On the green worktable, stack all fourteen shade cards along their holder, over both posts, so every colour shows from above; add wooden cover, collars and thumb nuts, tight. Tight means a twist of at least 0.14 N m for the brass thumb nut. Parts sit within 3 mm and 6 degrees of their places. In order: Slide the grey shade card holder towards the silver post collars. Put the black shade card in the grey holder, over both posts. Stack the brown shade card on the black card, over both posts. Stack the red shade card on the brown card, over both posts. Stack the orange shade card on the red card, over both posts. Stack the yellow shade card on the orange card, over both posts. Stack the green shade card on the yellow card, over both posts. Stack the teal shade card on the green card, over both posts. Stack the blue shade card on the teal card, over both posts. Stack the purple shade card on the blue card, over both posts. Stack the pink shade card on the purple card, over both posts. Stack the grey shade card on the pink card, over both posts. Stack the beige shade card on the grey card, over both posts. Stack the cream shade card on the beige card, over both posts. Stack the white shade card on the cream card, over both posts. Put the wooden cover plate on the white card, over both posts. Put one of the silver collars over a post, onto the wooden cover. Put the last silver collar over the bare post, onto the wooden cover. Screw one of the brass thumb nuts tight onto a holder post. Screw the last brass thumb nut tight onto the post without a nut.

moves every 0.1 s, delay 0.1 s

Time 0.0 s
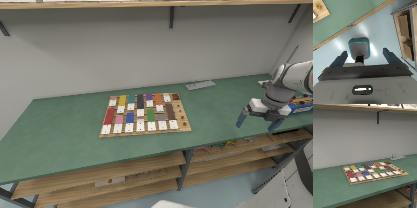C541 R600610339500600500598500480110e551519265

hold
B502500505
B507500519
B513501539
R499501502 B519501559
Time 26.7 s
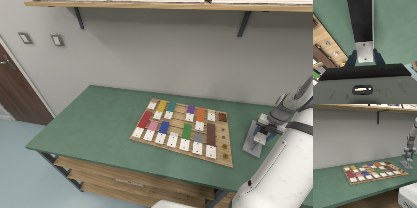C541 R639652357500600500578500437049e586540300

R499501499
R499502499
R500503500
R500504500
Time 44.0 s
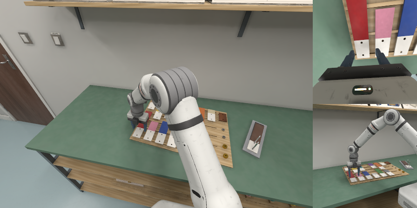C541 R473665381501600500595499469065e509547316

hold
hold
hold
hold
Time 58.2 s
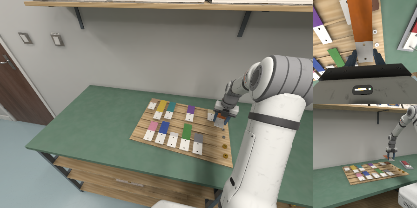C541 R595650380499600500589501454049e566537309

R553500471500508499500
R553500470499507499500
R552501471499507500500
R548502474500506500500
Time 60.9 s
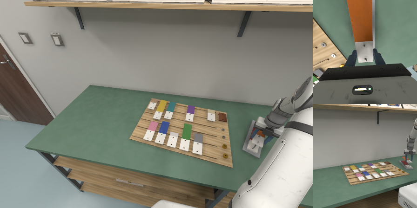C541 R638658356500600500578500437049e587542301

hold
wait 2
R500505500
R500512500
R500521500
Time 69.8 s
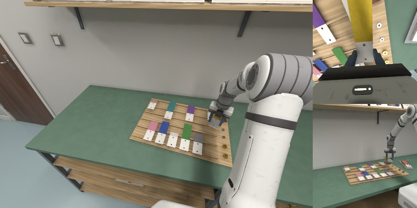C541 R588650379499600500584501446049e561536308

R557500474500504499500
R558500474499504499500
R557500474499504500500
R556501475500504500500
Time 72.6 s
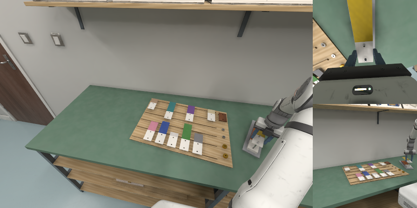C541 R638658356500600500578500437049e587542302

hold
hold
R500505500
R500511500
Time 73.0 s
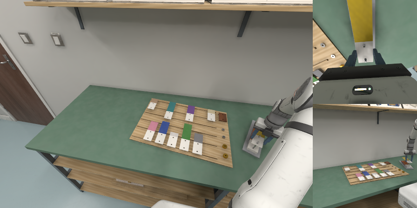C541 R638659356500600500578500437049e587542302

R501519500
R501523500
R500520500
R500514500
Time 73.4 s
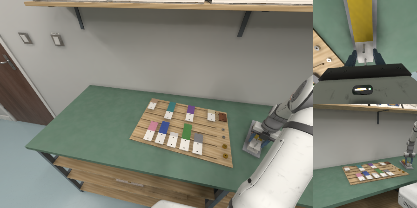C541 R638667356500600500578500437049e590545304

R499507500
hold
hold
hold
R500500499500500500514
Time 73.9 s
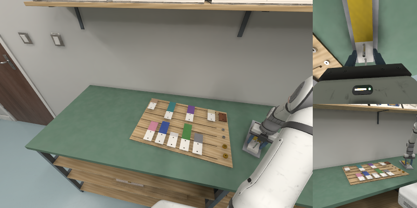C541 R638670357500600500578500437049e591547306

R500500499500500500513
hold
hold
hold
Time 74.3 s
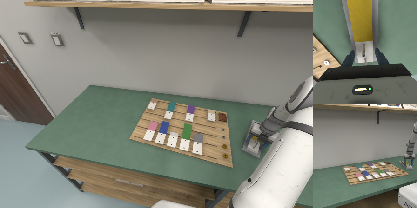C541 R638670356500600500578500437062e591547306

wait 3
R500492500500500500503
R500482500
R500468500
R497458500
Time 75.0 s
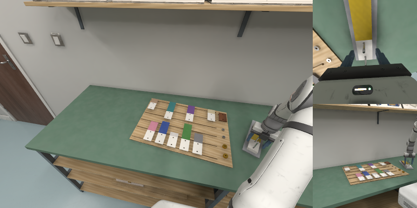C541 R638665356500600500578500437065e590545304

R483460500500498500500
R465470501500496500500
R451486501500494500500
R444498501500494500500
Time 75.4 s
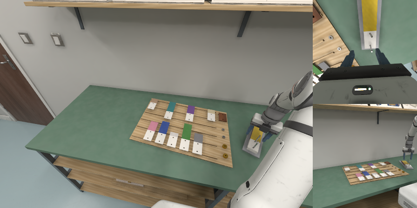C541 R628650357500600501580500440065e581537298

R441504501499494500500
R440504502499494501500
R440504502500493501500
R441505501500493501500
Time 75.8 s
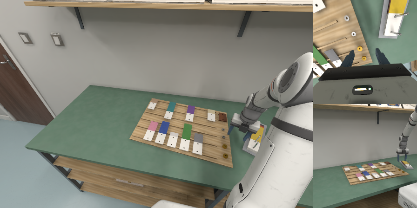C541 R603651358500600500585499448065e569531296

R440504501500493501500
R440504502500493501500
R441505502500493500500
R441506501500493500500
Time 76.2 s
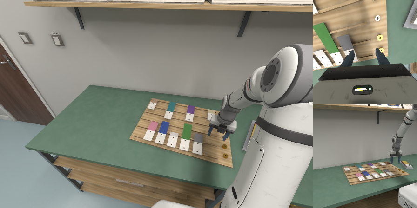C541 R577653358501600500590499457065e558528295

R442510501500494501500
R444515502500494501500
R449520502500495501500
R456523502500496501500
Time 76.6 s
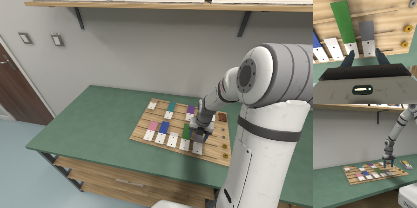C541 R552658359501600500594499466065e548528297

R469520501501497501500
R482514501
R492506501
hold
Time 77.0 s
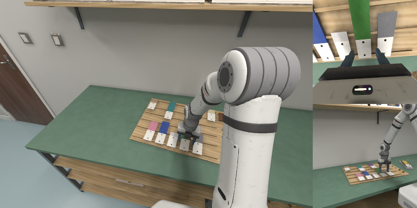C541 R541666359500600500595500469065e542531303

R500500500
hold
R500500500
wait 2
R500506500
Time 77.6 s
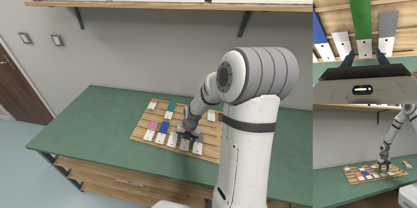C541 R540666359500600500595500469065e542531303

R500512500499499500493
R500514501
R500512501500500500500
R500508499
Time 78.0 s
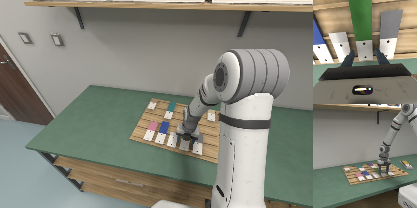C541 R540670359500600499595500470060e542533307

hold
hold
R500499500500500500480
hold
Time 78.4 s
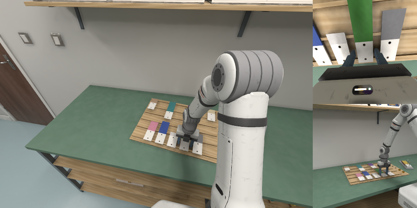C541 R540672359500600500595500470058e542534308

hold
hold
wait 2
R500491500
R501480500
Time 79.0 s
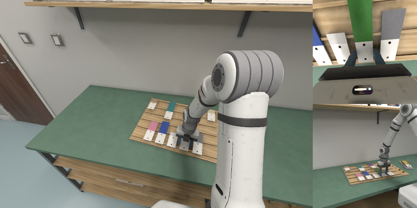C541 R540672359500600500595500470049e542534308

R503465500500501500500
R508455499500503500500
R525458499500505500500
R544469498500506500500
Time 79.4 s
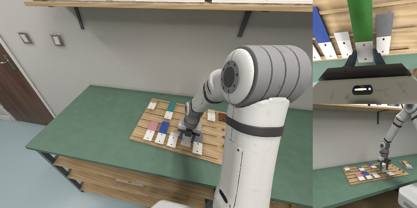C541 R542658359500600500595500468049e543528298

R558485499500507500500
R563496499500507499500
R564501498500507499500
R565501498500507499500
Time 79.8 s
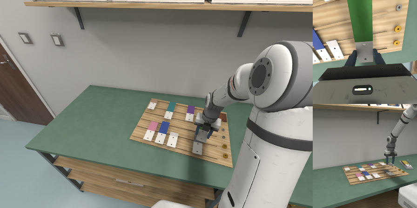C541 R564650359499600500591501459049e551526292

R565501499500507499500
R565502498500507499500
R565502498500507499500
R565501498500507499500
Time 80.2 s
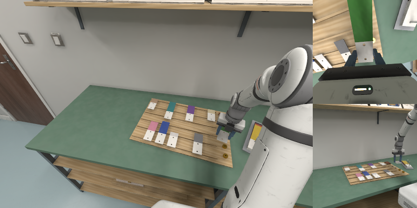C541 R592650358499600500586501449049e562529294

R565501499499507499500
R564502499500506499500
R560503499500505499500
R554504498500505499500
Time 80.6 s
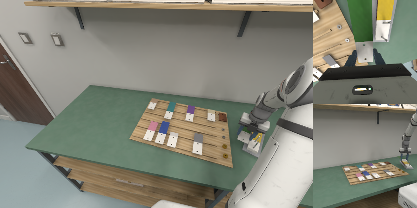C541 R619650357500600500581500441049e575534297

R540504499
R526504499500502500500
R512502500
R504501500
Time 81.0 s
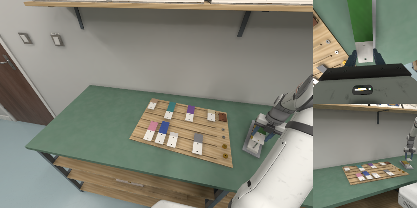C541 R637652356500600500578500437049e585539299

hold
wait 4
R500500500
R500501500
R500503500
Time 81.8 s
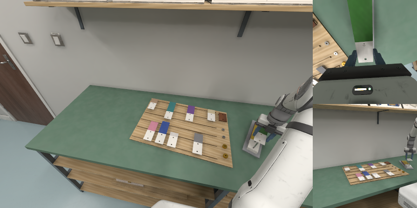C541 R638652356500600500577500437049e585540300

R500505500
R500505500
R500505500
R500505500
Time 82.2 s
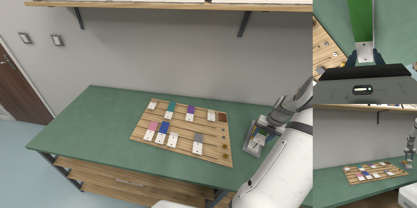C541 R638654357500600500577500437049e586541300

R500505500
R500504500
R500504500
R500504500
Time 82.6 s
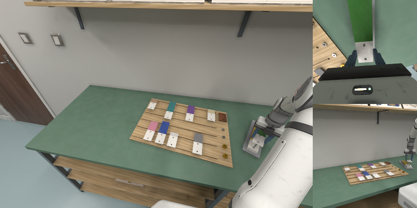C541 R638656357500600500577500437049e587541301

R500505500
R500504500
hold
hold
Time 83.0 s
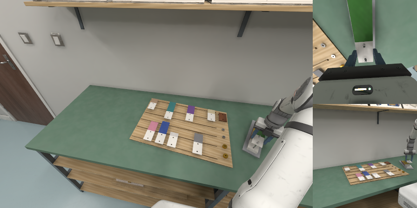C541 R638658357500600500577500437049e587542302

hold
R500504500
R500510500
R500517500
R500521500
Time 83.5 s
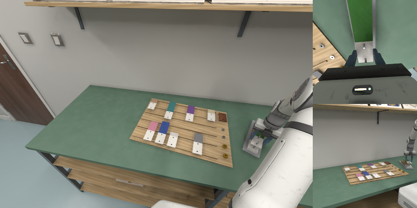C541 R638661357500600500577500437049e588543303

R500519500
R500513500
R500506500
hold
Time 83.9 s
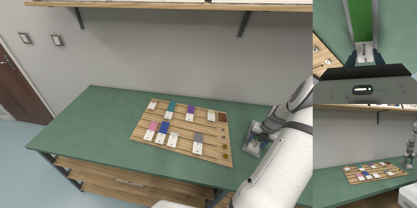C541 R638668357500600500577500437049e591546305

hold
hold
R500500499500500500514
R500500499500500500513
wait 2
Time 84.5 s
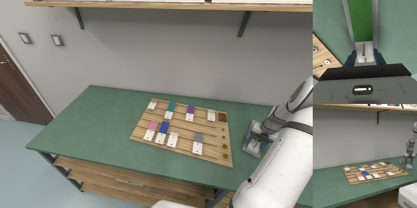C541 R638669356500600500577500437057e591547305

hold
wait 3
R500491500500500500503
R500481500
R499465500500499500500
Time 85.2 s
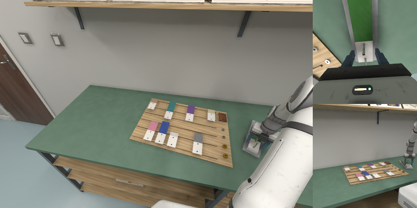C541 R638667356500600500577500437062e590546305

R495456502
R479462511500498500500
R462477521500496500500
R450491527500495500500
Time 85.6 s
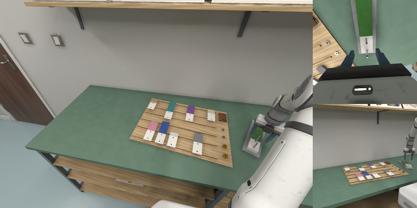C541 R634652359500600500578500438065e583539301

R446499528500496500500
R445503529500496500500
R445504530500495500500
R445504529500495501500
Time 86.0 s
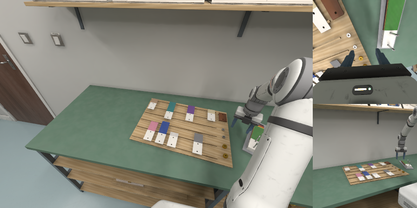C541 R612650371501600500582499443065e573537304

R445503528500495501500
R445503529500494501500
R445503530500494501500
R445503530500495501500
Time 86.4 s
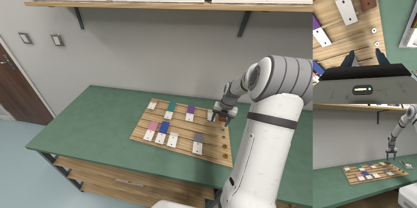C541 R588651383500600500587499450065e563538311

R445503529501495500500
R445503529501494500500
R445503529500494501500
R446503529500495501500
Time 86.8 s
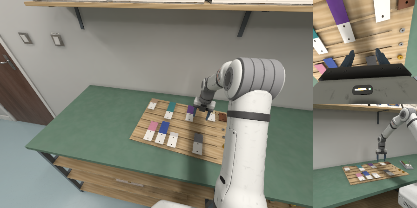C541 R565653396501600500591499457065e553542318

R446504529500495500500
R446508529501495500500
R447514528501495501500
R453520526500496501500
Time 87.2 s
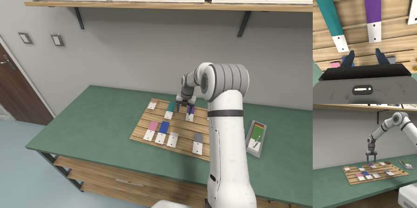C541 R541655408501600500594499465065e542550327

R459523522500497501500
R471521516
R483515509501499500500
R493507504501499500500
